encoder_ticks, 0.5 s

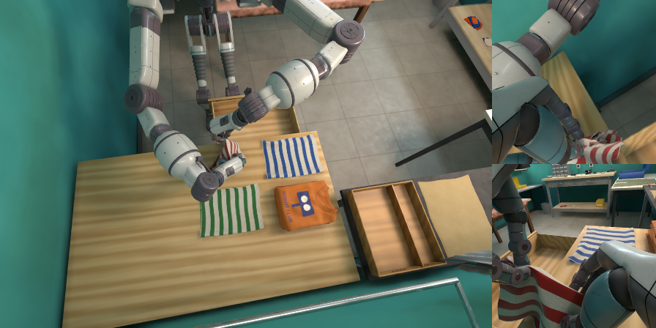R joints 94 15 -61 53 108 -100 -45, 745 6 866, -59 -6 -81, -9 100 0, 36, tips 21 31 153, 30 87 155, 6 87 155. L joints 115 40 -91 105 104 -55 -32, 664 -7 941, 0 0 -100, 0 100 0, 0, tips 21 -46 154, 30 -64 154, 6 -61 155. Torso joints 416. Base. Camera 1107 -4 1814, -32 8 -94, 16 99 3
3122,2216,1349,2654,3273,909,1533,36,21,31,153,30,87,155,6,87,155,3353,2504,1013,3238,3236,1428,1686,0,21,-46,154,30,-64,154,6,-61,155,416,0,0,2048

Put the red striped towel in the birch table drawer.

3122,2216,1349,2654,3273,909,1533,20,21,38,153,30,77,155,6,77,155,3353,2504,1013,3238,3235,1428,1686,0,23,-63,148,29,-56,151,6,-56,152,416,0,0,2048
